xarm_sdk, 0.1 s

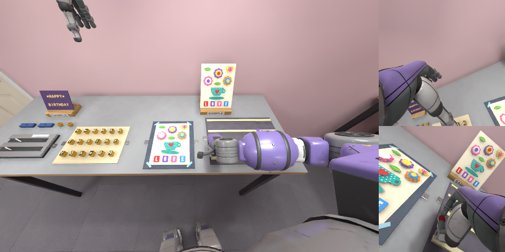R 351 -171 45, 0 0 -100, 98 -19 0, 5, tips 18 32 106, 18 61 108, 6 43 67, -10 41 59. L 552 182 492, 0 0 -100, -100 0 0, 96, tips 15 12 123, 21 -106 124, 4 -106 125, -13 -107 122. Base. Head -11 52. Camera 86 -15 596, 61 -12 -78, -20 -98 0
right.set_servo_cartesian([350.7, -170.5, 44.5, 179.9, -0.1, 79.3])
right.set_gripper_position(46)
right.move_thumb(17.8, 31.9, 106.3)
right.move_index(18.4, 61.0, 108.1)
right.move_middle(6.3, 43.3, 66.6)
right.move_ring(-9.8, 41.3, 59.4)
left.set_servo_cartesian([552.1, 181.9, 491.9, -179.9, -0.1, -90.0])
left.set_gripper_position(850)
left.move_thumb(15.1, 12.0, 123.1)
left.move_index(21.1, -105.7, 124.2)
left.move_middle(4.0, -106.2, 125.3)
left.move_ring(-12.5, -106.9, 121.5)
base.move(0.0, 0.0, 0.0)
head.move(-11.4, 51.5)

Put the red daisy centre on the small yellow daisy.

right.set_servo_cartesian([387.8, -138.2, 54.5, 179.9, 0.0, 79.3])
right.set_gripper_position(17)
right.move_thumb(17.4, 32.9, 105.3)
right.move_index(18.9, 57.4, 106.6)
right.move_middle(6.2, 43.2, 66.4)
right.move_ring(-9.8, 41.3, 59.3)
left.set_servo_cartesian([552.5, 182.1, 491.7, -179.9, -0.2, -90.0])
